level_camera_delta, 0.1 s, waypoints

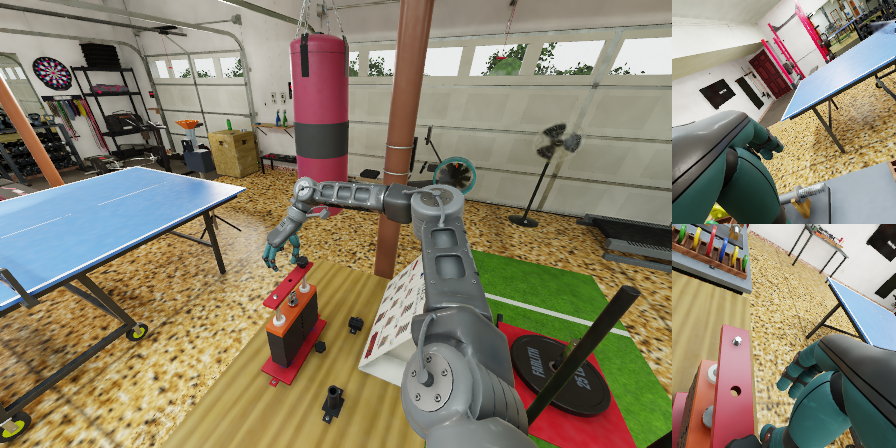R -152 471 590, 0 100 -1, -82 0 -58, 41, tips 20 26 123, 24 82 125, 7 82 126, -10 40 66. L -367 436 -401, -39 92 4, 92 39 -8, 96, tips 15 12 123, 21 -106 124, 4 -106 125, -13 -107 122. Base. Head -85 30. Camera 803, 0 50 87, 100 0 0

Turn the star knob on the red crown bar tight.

R507501509501499500517t492481501i500500500m500500500r500500499 L501501500500499499500 B499500500 E501500
